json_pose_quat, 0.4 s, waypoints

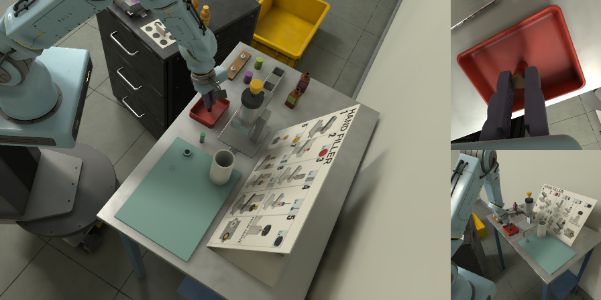R 560 29 844, 24 -25 -94, -72 -70 0, 12. Base. Camera 480 -621 1689, 13 50 -86, 99 -2 14
{"arm": {"position": [0.560, 0.029, 0.844], "rotation": [0.069, 0.907, -0.384, 0.160], "gripper": 0.012}, "base": [0.000, 0.000, 0.000]}

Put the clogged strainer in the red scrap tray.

{"arm": {"position": [0.559, 0.028, 0.840], "rotation": [0.067, 0.906, -0.385, 0.162], "gripper": 0.028}}
